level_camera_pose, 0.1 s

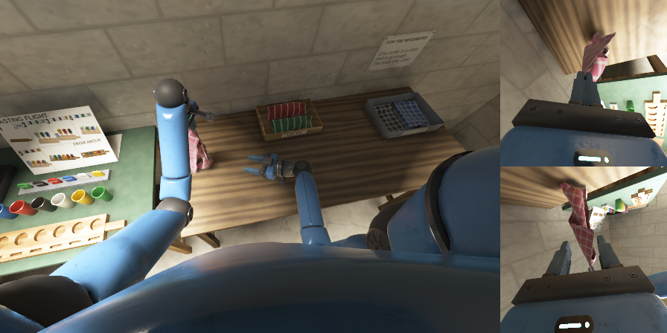R -5 721 407, -90 32 29, -30 2 -95, 50. L -214 556 474, -6 94 34, -39 29 -87, 3. Base. Camera 932, 0 88 48, 100 0 0
R499680352410532529470502405050 L446639369494594534461529413003 B500500500

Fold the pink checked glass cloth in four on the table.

R499680352410531530469501405050 L447639368494594534463530412003
